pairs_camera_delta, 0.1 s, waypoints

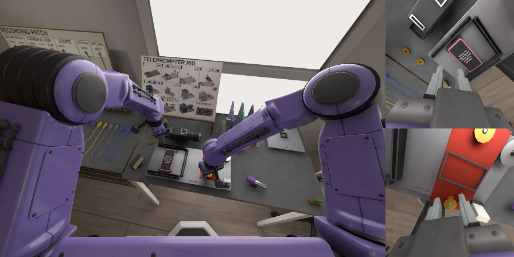R 76 212 657, 0 62 78, 93 -29 23, 37. L -159 48 693, -1 63 78, 43 71 -56, 29. Base. Head 0 52. Camera 1530, 0 -62 -78

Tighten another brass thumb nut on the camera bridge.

R: position x=+0 y=+0 z=+0 rotation rx=+0.0 ry=+1.6 rz=+1.8 grip=-37 | L: position x=+0 y=+0 z=+0 rotation rx=+0.1 ry=+0.5 rz=-0.2 | base forward=+0 left=+0 turn_left=+0.0 | head pan=+0.5 tilt=-0.1
